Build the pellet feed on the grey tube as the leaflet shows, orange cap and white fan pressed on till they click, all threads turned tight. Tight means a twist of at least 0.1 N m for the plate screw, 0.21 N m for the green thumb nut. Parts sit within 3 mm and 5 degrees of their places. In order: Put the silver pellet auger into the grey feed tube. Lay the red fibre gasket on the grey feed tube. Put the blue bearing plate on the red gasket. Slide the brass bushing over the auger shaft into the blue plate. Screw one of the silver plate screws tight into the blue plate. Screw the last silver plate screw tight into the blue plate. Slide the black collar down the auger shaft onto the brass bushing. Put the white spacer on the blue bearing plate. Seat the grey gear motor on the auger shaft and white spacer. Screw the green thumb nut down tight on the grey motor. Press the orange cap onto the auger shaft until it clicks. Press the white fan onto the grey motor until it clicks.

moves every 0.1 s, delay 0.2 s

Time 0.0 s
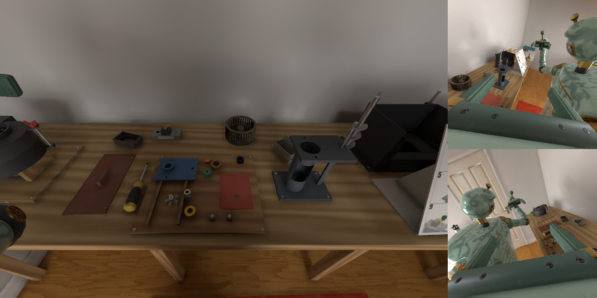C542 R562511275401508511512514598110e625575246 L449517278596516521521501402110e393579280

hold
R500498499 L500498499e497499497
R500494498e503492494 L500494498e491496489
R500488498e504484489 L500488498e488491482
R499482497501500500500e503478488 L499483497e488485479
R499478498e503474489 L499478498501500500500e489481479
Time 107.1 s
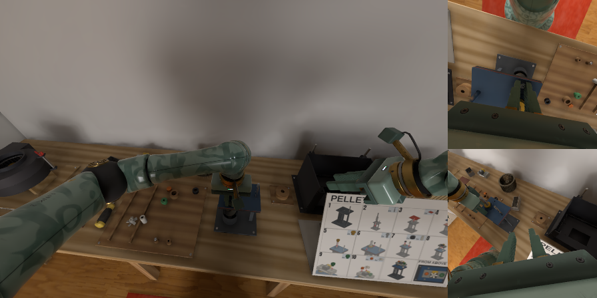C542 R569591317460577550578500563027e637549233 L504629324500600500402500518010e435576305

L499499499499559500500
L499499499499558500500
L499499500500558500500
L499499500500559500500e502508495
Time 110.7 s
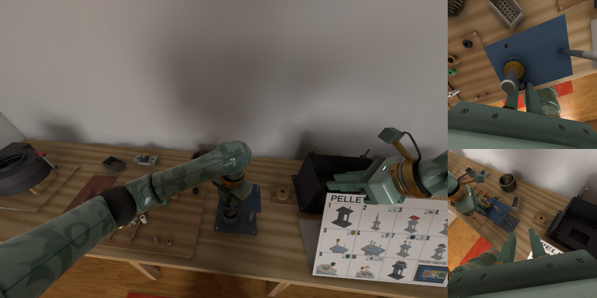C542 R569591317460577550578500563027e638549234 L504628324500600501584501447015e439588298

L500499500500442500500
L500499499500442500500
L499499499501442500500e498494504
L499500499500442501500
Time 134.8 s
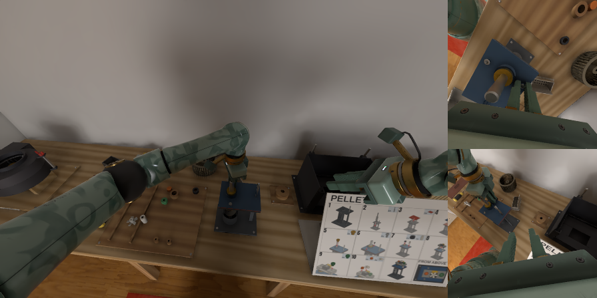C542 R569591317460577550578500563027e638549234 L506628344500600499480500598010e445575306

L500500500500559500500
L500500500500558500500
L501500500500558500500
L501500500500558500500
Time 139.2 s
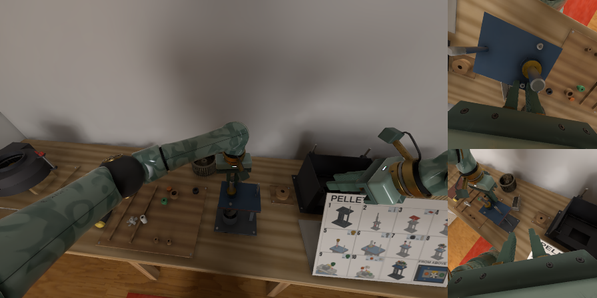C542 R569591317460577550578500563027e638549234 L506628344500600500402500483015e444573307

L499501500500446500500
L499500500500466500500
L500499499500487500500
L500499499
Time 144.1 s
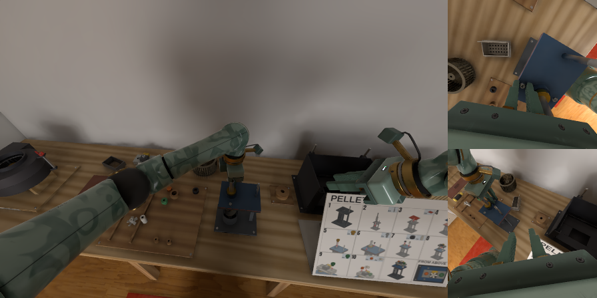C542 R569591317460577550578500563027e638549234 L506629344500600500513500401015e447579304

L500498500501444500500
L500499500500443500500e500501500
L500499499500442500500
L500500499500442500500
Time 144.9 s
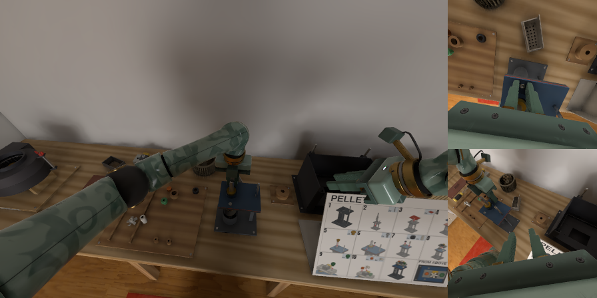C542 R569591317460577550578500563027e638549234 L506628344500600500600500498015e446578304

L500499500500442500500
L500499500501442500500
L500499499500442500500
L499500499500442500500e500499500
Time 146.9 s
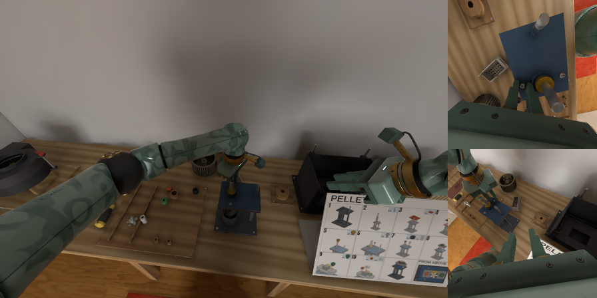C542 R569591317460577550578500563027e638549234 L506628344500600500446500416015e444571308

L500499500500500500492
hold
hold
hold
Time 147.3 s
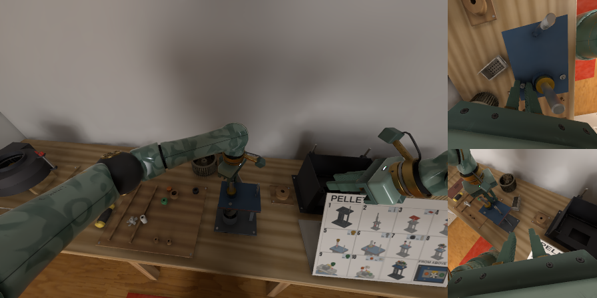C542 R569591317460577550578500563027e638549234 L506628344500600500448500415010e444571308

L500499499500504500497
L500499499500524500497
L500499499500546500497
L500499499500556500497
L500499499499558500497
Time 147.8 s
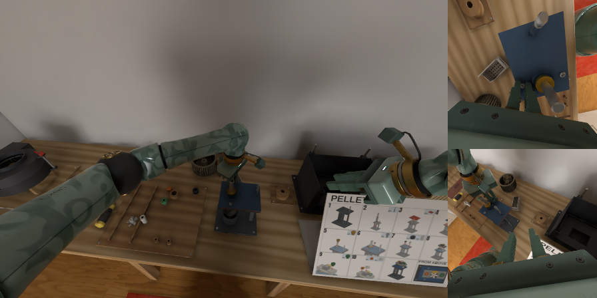C542 R569591317460577550578500563027e638549233 L506628344500600500436500423010e444571308

L500499499499559500497
L500499499500558500500
L500499499500558500500
L499499499499558500497
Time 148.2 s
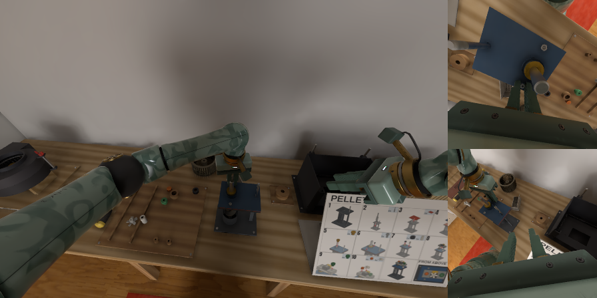C542 R569591317460577550578500563027e638549233 L506629344500600500400500497010e444573307

L499499499499558500497
L499499499500559500500
L499499499500558500500
L499499500500558500497
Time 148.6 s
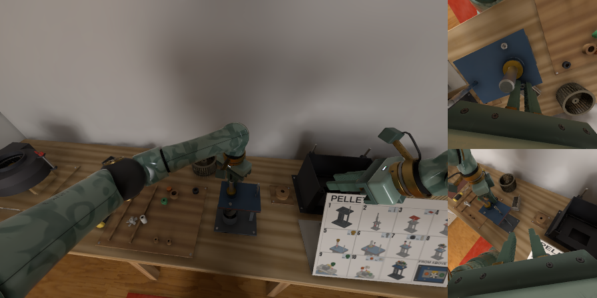C542 R569591317460577550578500563027e637549233 L506629344500600500432500574010e445574306

L499499500499558500497
L499499500500558500497
L499499500500558500500
L499499500500558500500
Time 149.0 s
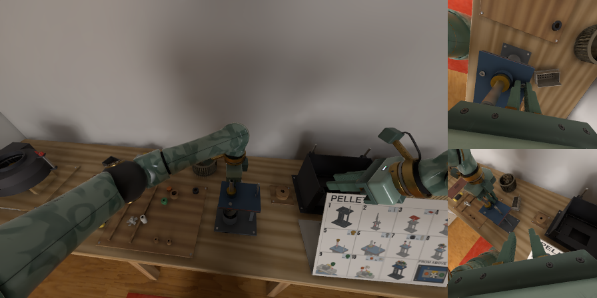C542 R569591317460577550578500563027e638549234 L507629344500600500512500599010e445576306

L499499501500558500497
L499499501500558500497
L499499501500558500497
L499499501500558500497
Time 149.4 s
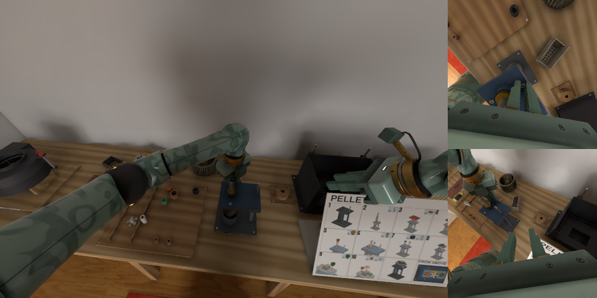C542 R569591317460577550578500563027e638549234 L506629344500600499583500556010e446577305

L500499501500558499500
L500499501501558499500
L500499501501558499500
L500499501500558500500
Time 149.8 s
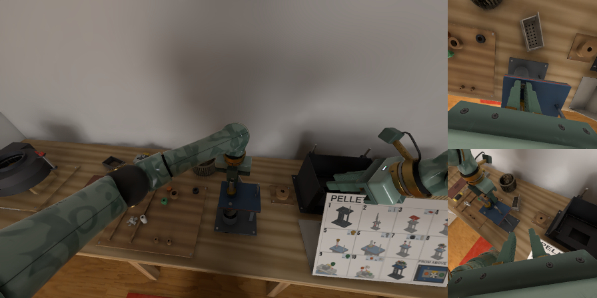C542 R569591317460577550578500563027e638549234 L506629344500600499596500473010e446578304

L500499501500558500497
L500499501500554499497
L501499501500534499497
L501499501500513500500
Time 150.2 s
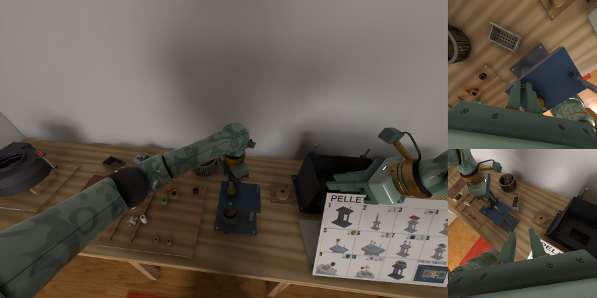C542 R569591317460577550578500563027e638549234 L506629344499600500543500410010e446579304

L501499500500502500497
L501499500500500500497
L501499500501499499505
hold
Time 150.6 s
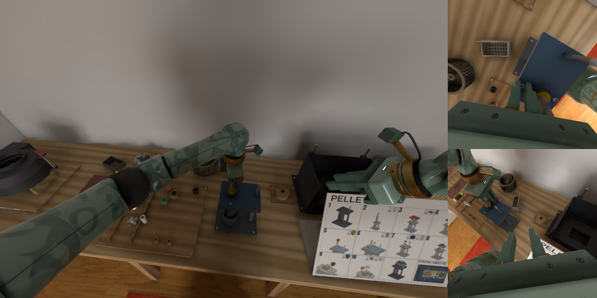C542 R569591317460577550578500563027e638549234 L506629344500600500513500401010e447579304

hold
L500500500
L500500500500496500500
L499499500500476500500
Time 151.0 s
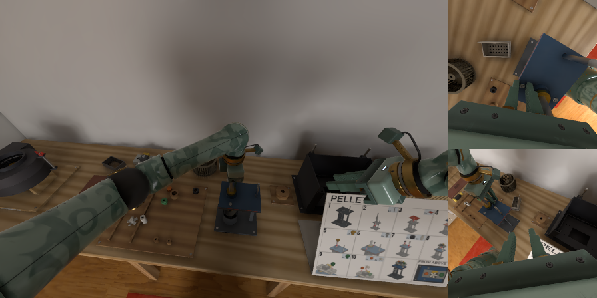C542 R569591317460577550578500563027e638549234 L506629344500600500513500401015e446579304

L500498499500454500500e501500500
L500499499500444500500
L500499499500442500500
L499499500500442500500
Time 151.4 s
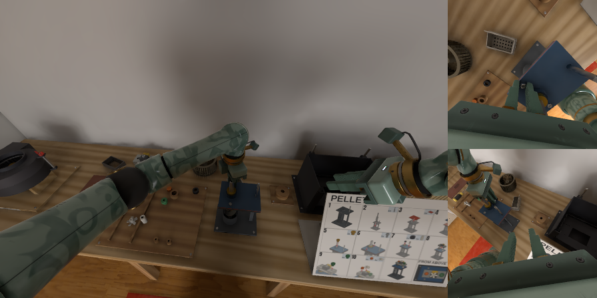C542 R569591317460577550578500563027e638549234 L506628344500600500546500411015e446579304

L500499500500442500500
L500500500500442501500
L500500499500441501500
L500499499500442500500
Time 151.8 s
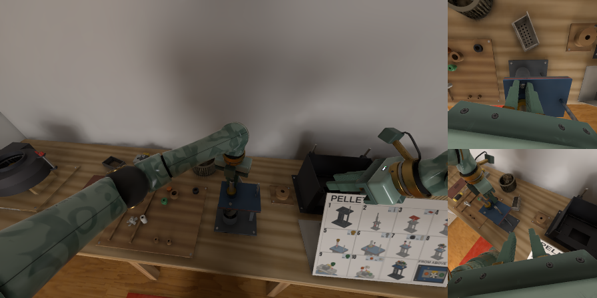C542 R569591317460577550578500563027e638549234 L506628344500600500597500477015e446578304

L499499500500442500500
L500499500500442500500
L500500500500442500500e500500500
L500500499500442501500
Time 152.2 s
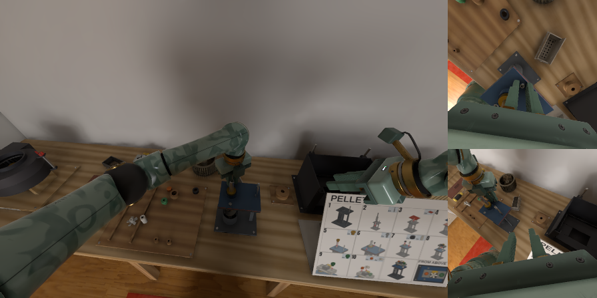C542 R569591317460577550578500563027e638549234 L506628344500600500581500559015e446577305

L499500499500441501500
L499499500501442500500
L500500500500442500500
L500500499500442500500
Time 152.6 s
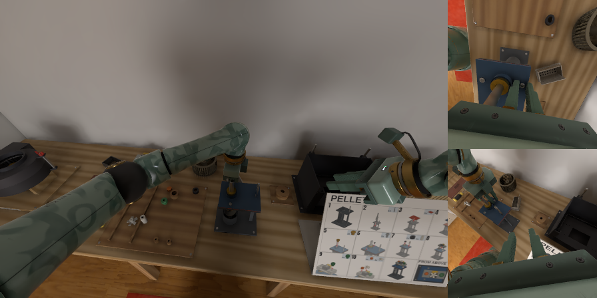C542 R569591317460577550578500563027e638549234 L506628344500600500508500600015e445576305

L500499499500442500500
L499499500500442500500
L500500500500441500500
L500500500500442500500
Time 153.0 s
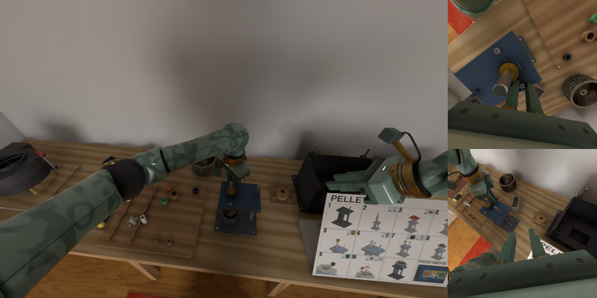C542 R569591317460577550578500563027e638549234 L506628344500600500430500571015e444574306

L500499499500442500500e500499501
L500499499500442500500
L500500499500442500500
L499500500500442501500
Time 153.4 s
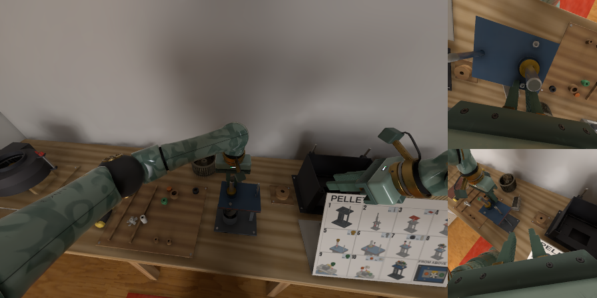C542 R569591317460577550578500563027e638549234 L506628344500600500400500493015e444573307

L499501500500445501500
L500500500501466500500
L500500500501487500500
L500500499500498500500
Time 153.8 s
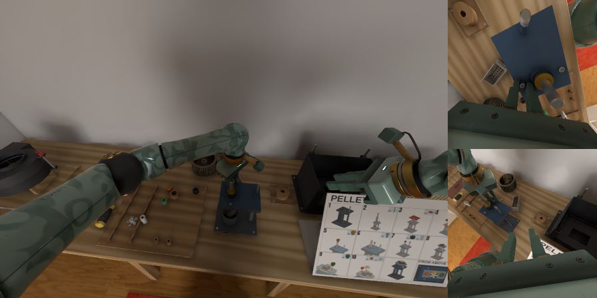C542 R569591317460577550578500563027e638549234 L506629344500600500439500421015e444571308

hold
L500499500500501500492
hold
hold
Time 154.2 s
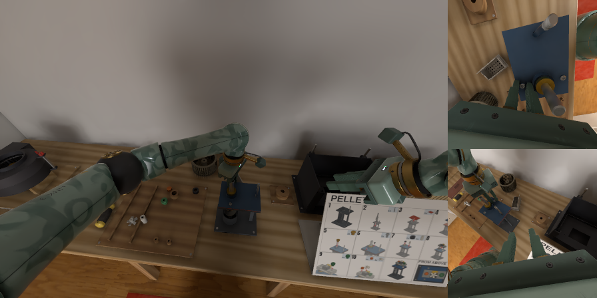C542 R569591317460577550578500563027e638549234 L506629344500600500448500414015e444571308

hold
L500499500500504500497
L500499500500524499497
L500499500500545499497
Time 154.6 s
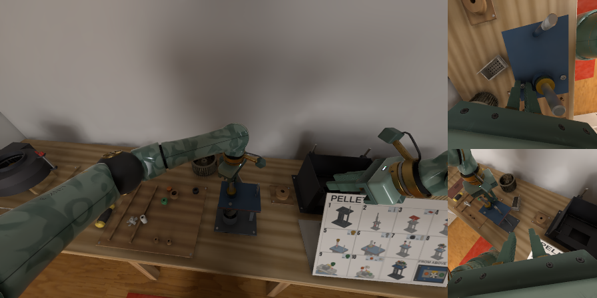C542 R569591317460577550578500563027e638549234 L506629344500600500447500415010e444571308

L500499500500555500500
L500499500500558500500
L499499500500558500500
L499499500500558500497
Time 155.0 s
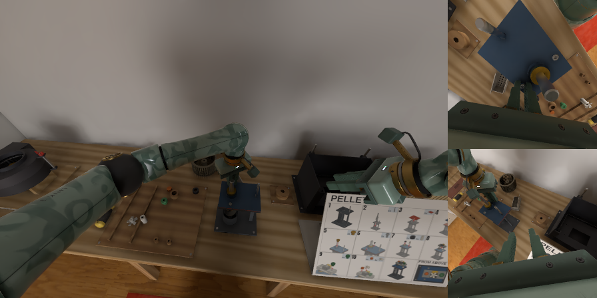C542 R569591317460577550578500563027e638549234 L506629344500600500407500464010e444572307

L499499500500558500497
L499499500500558500497
L499499500500559500500
L499499500500558500500
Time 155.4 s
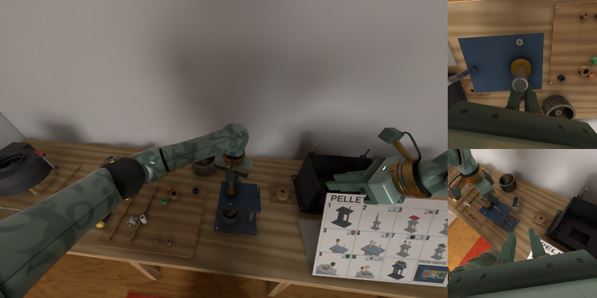C542 R569591317460577550578500563027e637549234 L506629344500600500412500548010e444574307

L499499500500558500500
L499499500500558500500
L498499500500558500500
L498499500500558500500
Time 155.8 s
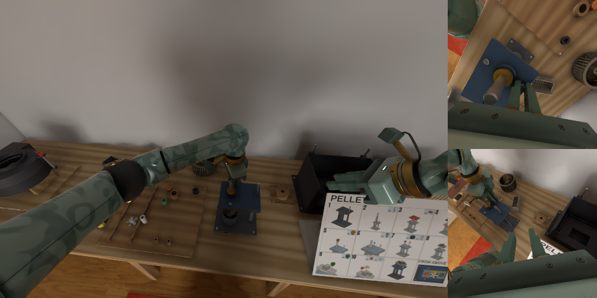C542 R569591317460577550578500563027e637549234 L506629344500600500479500598010e445575306

L498499500500558500500
L498499501500558500500
L498499501500558500500
L498499501500558500500
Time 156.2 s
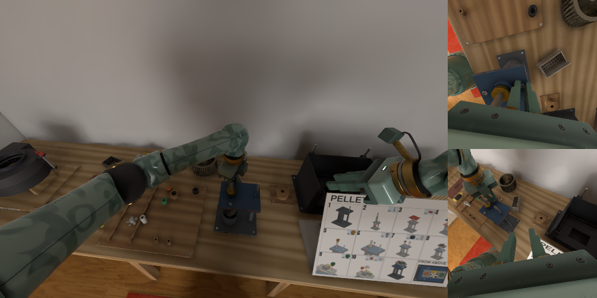C542 R569591317460577550578500563027e637549234 L506629344500600500560500580010e445576305

L498499501501558500500
L499499501501558500500
L499499501500558500500
L499499501500558500500
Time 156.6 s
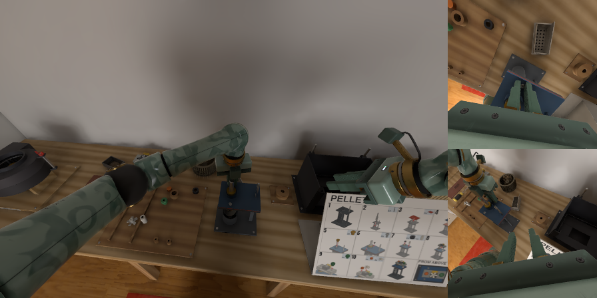C542 R569591317460577550578500563027e637549234 L506629344500600500600500506010e445577305

L499499501500558500500
L499499501501558500500
L499499501500558499500
L499499501500554499500
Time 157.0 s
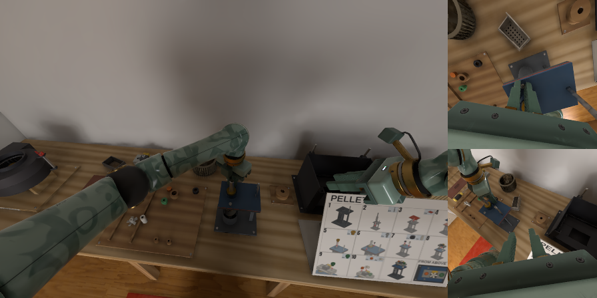C542 R569591317460577550578500563027e638549234 L506629344500600500570500428010e446578304

L499499501500534500500
L499499501501513500500
L499499501501502500497
hold
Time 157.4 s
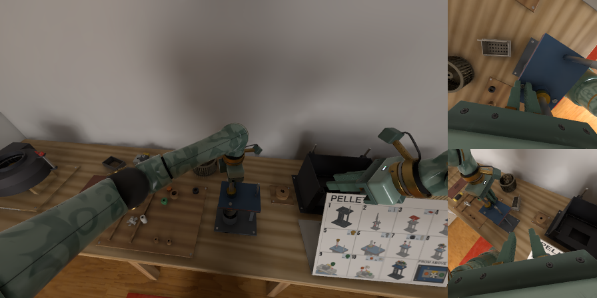C542 R569591317460577550578500563027e638549234 L506629344500600500515500401010e446579304

L499499501500499500497
L499499501500500500497
hold
hold
L499499501501499501505
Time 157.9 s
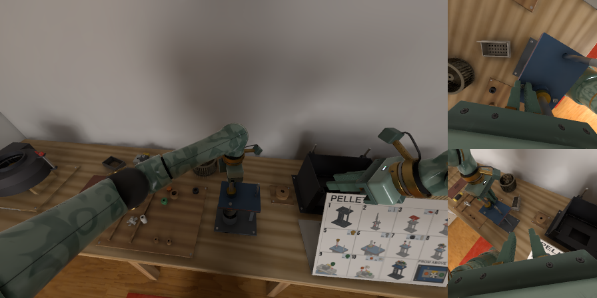C542 R569591317460577550578500563027e638549234 L506629344501600500513500401010e446579304

hold
L500499500500499500500
L500500499
L500500499500496500500
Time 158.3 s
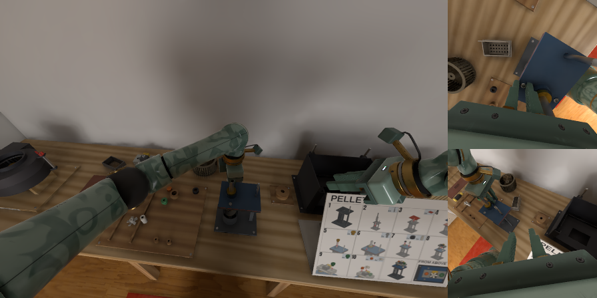C542 R569591317460577550578500563027e638549234 L506629344500600500514500401015e446579304

L500499499500476500500
L500499500500454500500e501501499
L500499500500444500500
L500499499500442500500
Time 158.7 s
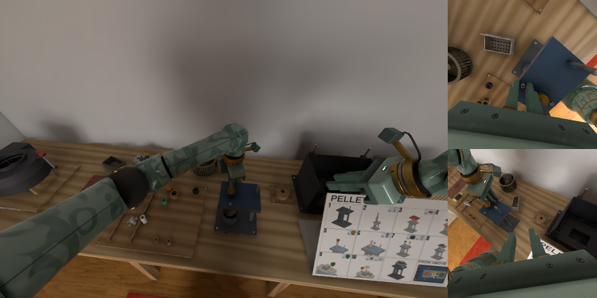C542 R569591317460577550578500563027e638549234 L506629344500600500537500407015e446579304

L499499499501442501500
L499499500501442501500
L500499500500442500500
L500500500500442500500
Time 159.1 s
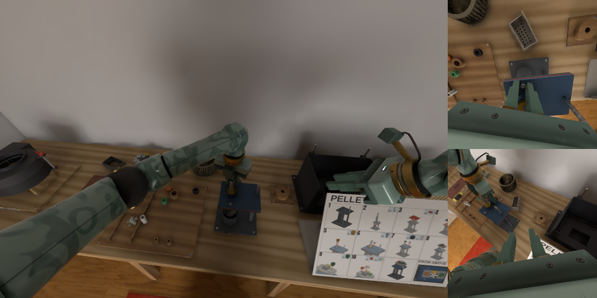C542 R569591317460577550578500563027e638549234 L506629344500600500594501467015e446579304

L500500499500441500500
L500500499500441500500
L500499500500442500500
L499499500500442500500
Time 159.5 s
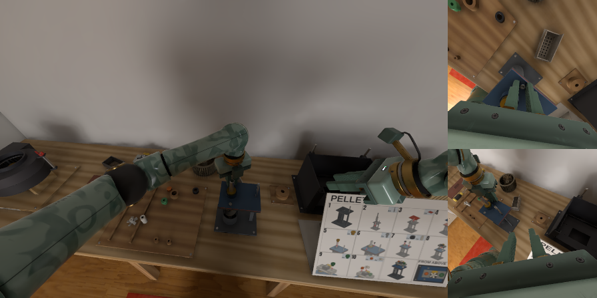C542 R569591317460577550578500563027e638549234 L506629344500600500586500550015e445577305

L499499500500442500500
L500500499500441501500
L500500499500442501500e501500500
L500500499500442500500
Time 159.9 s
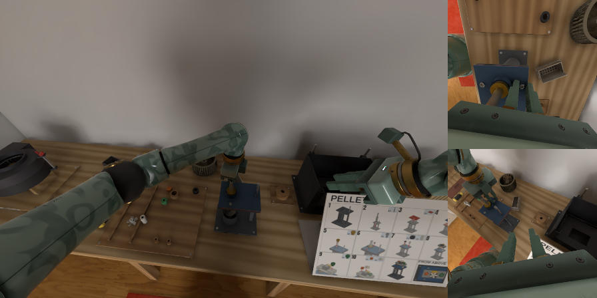C542 R569591317460577550578500563027e638549234 L506629344500600500518500598015e445576306

L500499500500442500500
L499499500500442500500
L500499500500442500500
L500500499500442500500
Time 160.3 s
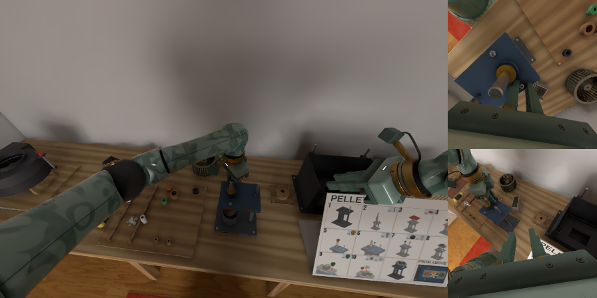C542 R569591317460577550578500563027e638549234 L506629344500600500437500578015e445575306

L500500499500442501500
L500500500500442500500
L500501500501442500500
L499502499501442500500
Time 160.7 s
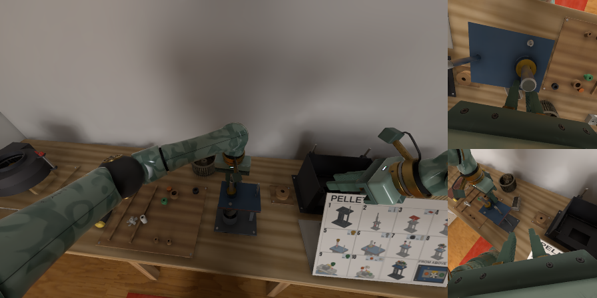C542 R569591317460577550578500563027e638549234 L506629344500600500400500503015e444573307

L500503499500442500500
L499504500500445500500
L498504501500466501500
L498504501500487500500
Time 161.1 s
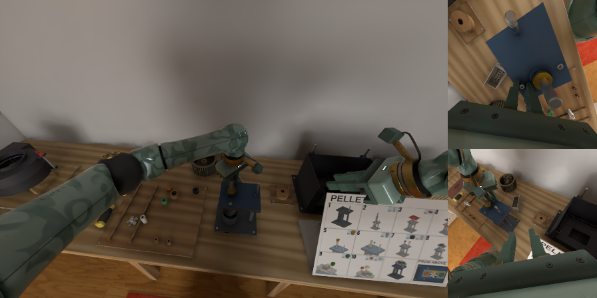C542 R569591317460577550578500563027e638549234 L507629344501600500432501427015e443571308

hold
hold
L498504500500500501485
hold
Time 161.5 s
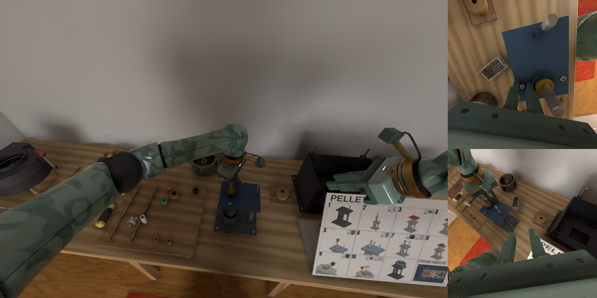C542 R569591317460577550578500563027e638549234 L506629344501600500449501414015e443571308

hold
hold
L498504500500505500500
L498504500499525500500
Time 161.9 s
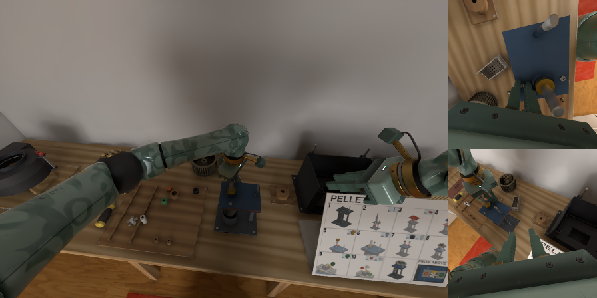C542 R569591317460577550578500563027e638549234 L506629344500600500449501414010e443570308

L498504500499546500500
L498504500500557500500
L498504500500559500500
L498504500500559500500
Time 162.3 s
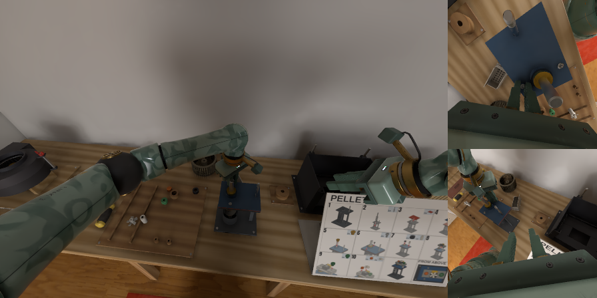C542 R569591317460577550578500563027e638549234 L506629344501600500417501444010e443571308

L498504500500559500500
L498504500499560500500
L498504500499560501500
L498504500500559500500
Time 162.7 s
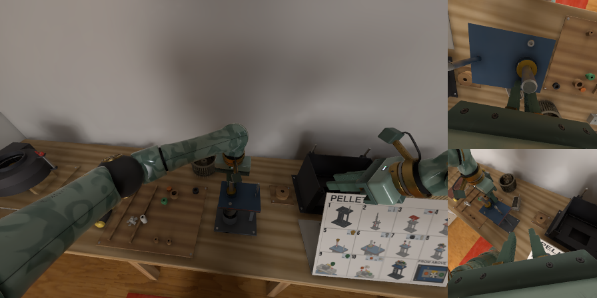C542 R569591317460577550578500563027e637549234 L506629344501600500403501526010e444573307

L498504500500559500500
L498504500500560500500
L498504500500560501500
L498504500500559501500
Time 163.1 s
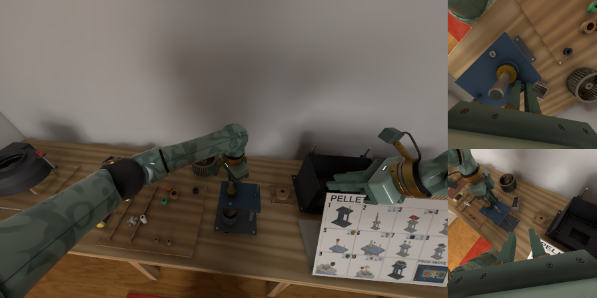C542 R569591317460577550578500563027e638549234 L506629344501600500457500590010e444574307

L497504501499559500500
L497504501499560500500
L497504501500560501500
L498504500500559500500
